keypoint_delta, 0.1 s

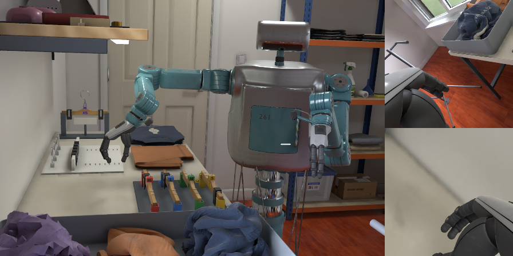R -251 426 1423, 0 100 -2, -98 0 -21, 34, tips 15 22 125, 24 72 125, 7 71 125. L 397 385 1265, 0 100 0, 17 0 98, 96, tips 15 12 123, 21 -106 124, 4 -106 125. Base. Camera 548, 1 21 98, 100 -4 0

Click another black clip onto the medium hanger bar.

R456502535505500503496500501t500500500i500500500m500500500 L500500500 B500500500
